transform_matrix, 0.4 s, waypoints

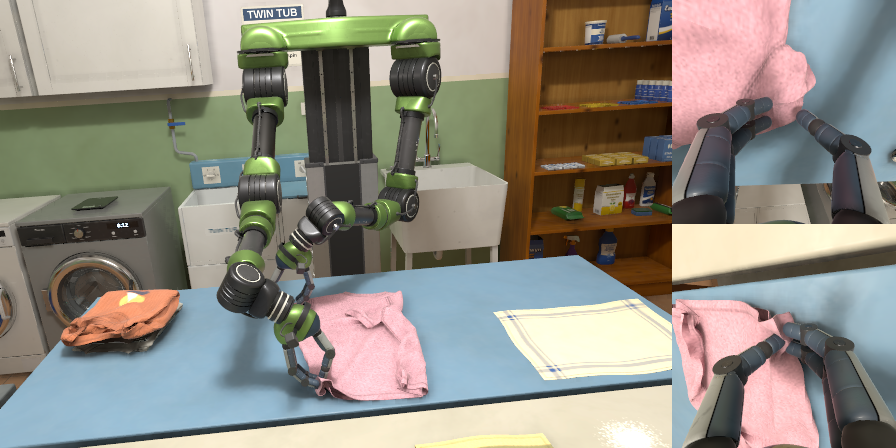R 734 -139 884, 18 29 -94, 3 -96 -29, 0, tips 0 -7 144, 12 7 146, -12 7 146. L 418 -192 904, 0 -15 -99, 13 -98 15, 26, tips 0 22 145, 12 -21 147, -12 -21 147. Base. Camera 1541 -138 1458, -95 6 -31, 8 99 -6
right matrix: 0.983 0.030 0.184 0.734 -0.025 -0.956 0.292 -0.139 0.185 -0.292 -0.938 0.884; gripper: 0.000; thumb: 0.000 -0.007 0.144; index: 0.012 0.007 0.146; middle: -0.012 0.007 0.146
left matrix: 0.991 0.131 0.000 0.418 0.130 -0.981 -0.147 -0.192 -0.019 0.146 -0.989 0.904; gripper: 0.026; thumb: 0.000 0.022 0.145; index: 0.012 -0.021 0.147; middle: -0.012 -0.021 0.147
base: 0.000 0.000 0.000

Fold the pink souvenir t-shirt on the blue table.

right matrix: 0.982 0.030 0.184 0.734 -0.025 -0.956 0.292 -0.139 0.185 -0.292 -0.938 0.884; thumb: 0.000 0.018 0.129; index: 0.012 -0.013 0.136; middle: -0.012 -0.012 0.136
left matrix: 0.991 0.132 -0.003 0.411 0.131 -0.986 -0.101 -0.199 -0.016 0.099 -0.995 0.879
